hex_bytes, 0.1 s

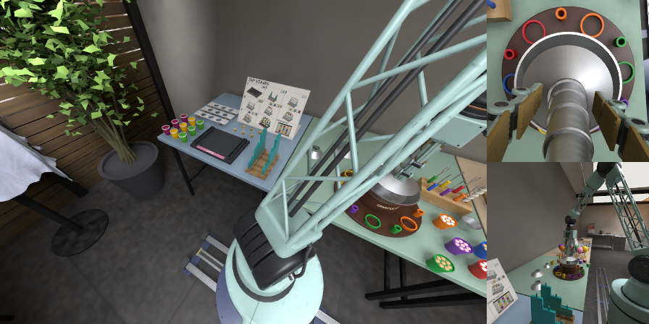R 609 471 403, 0 100 0, -74 0 -67, 76. Base. Camera 1443, 0 73 68, 100 0 0

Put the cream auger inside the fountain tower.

8987F976B800800800921800800800
